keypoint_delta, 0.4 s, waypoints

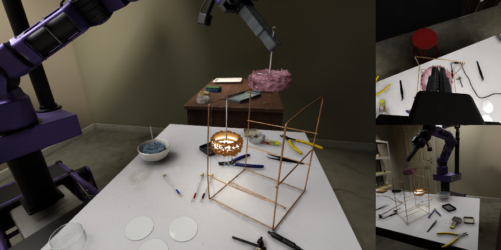R 158 11 405, 47 74 -48, -73 1 -69, 1. Camera 365, -3 38 92, 100 7 0

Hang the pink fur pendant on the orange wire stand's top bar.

R539582475497497494503498501
